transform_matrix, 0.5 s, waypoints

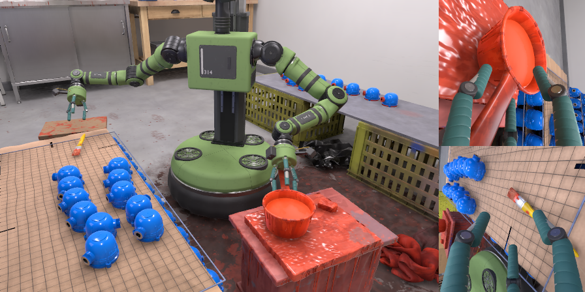R 233 -652 294, 73 34 -59, 10 -91 -41, 63. L 539 328 249, 87 15 -47, 46 8 88, 61. Camera 1415 344 807, -87 -23 -43, -25 97 0
right matrix: 0.673 0.100 0.733 0.233 -0.240 -0.908 0.344 -0.652 0.700 -0.407 -0.587 0.294; gripper: 0.063
left matrix: -0.174 0.463 0.869 0.539 0.985 0.082 0.153 0.328 0.000 0.883 -0.470 0.249; gripper: 0.061

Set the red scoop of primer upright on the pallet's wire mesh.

left matrix: -0.189 0.457 0.869 0.538 0.982 0.089 0.166 0.329 -0.002 0.885 -0.465 0.248; gripper: 0.000
